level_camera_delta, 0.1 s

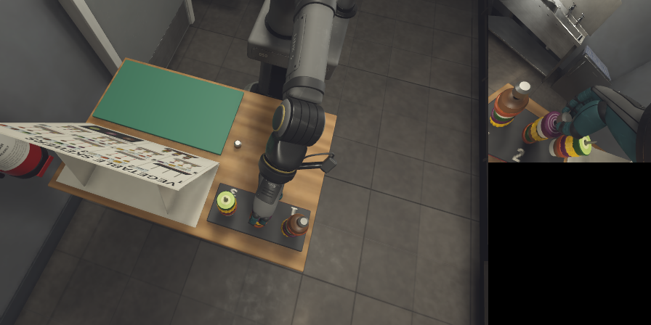R 49 521 85, 0 100 0, -46 0 -89, 16, tips 13 24 105, 18 52 105, 3 53 106. Base. Camera 690, 1 94 34, 100 -1 0

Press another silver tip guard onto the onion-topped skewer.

R500498501500500500503t500499500i500502500m500502500 B500500500
